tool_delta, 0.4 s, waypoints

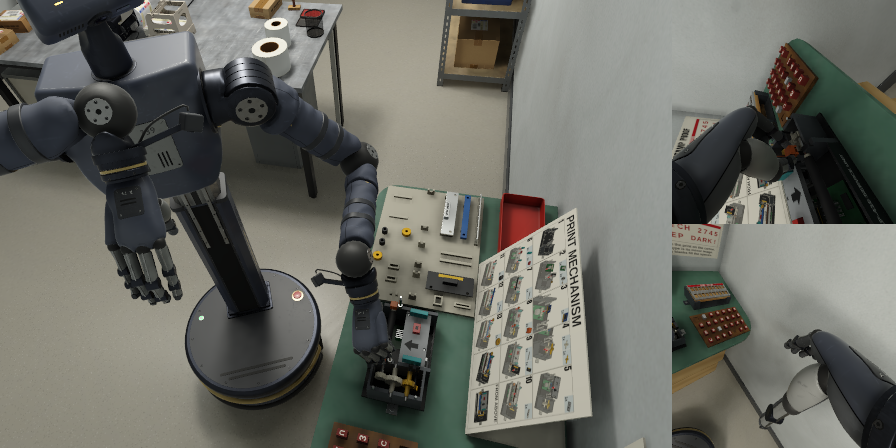R -284 544 374, 0 100 0, 22 0 -98, 96, tips 15 -12 123, 21 106 124, 4 106 125, -13 107 122, -28 104 102. L 27 930 374, 44 88 -15, 24 4 97, 3, tips 16 -33 124, 17 -58 126, 6 -45 62, -10 -43 56, -22 -42 51. Base. Camera 1020, -6 79 62, 100 8 0

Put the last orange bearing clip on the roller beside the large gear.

R500500500t500500500 L504500509500500500498t502486496i502514495m500500500r500500500l501500500 B500500500
